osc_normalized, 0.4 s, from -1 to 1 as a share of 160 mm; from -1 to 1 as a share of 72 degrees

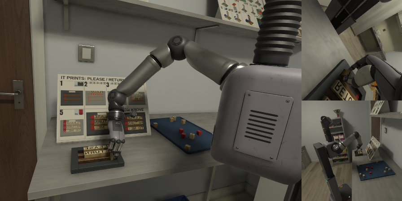R 444 -17 36, 17 9 -98, -80 60 -9, 8, tips 12 25 104, 13 52 105, 6 38 52, -8 37 46. Base. Camera 74 439 379, 46 -86 -23, -86 -49 10

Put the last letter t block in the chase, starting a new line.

[0.005, -0.017, -0.029, 0.036, 0.047, 0.000, 1.00, 0.000, 0.000, 0.000, 0.000, 0.000, 0.000, 0.000, 0.000, 0.000, 0.000, 0.000, 0.000, 0.000, 0.000, 0.000]
